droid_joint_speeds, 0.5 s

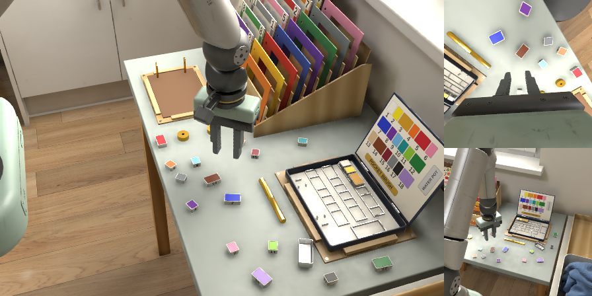R joints 2 42 11 115 -19 24 -28, 500 59 54, 1 0 -100, -78 62 -1, 30. Torso joints 541. Base. Camera 265 -644 726, 23 71 -67, 95 -30 0

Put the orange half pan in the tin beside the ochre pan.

[-0.37, -0.17, -0.21, 0.51, 0.22, -0.36, 0.62, 0.72, 0.000, 0.000, 0.000, 0.000]
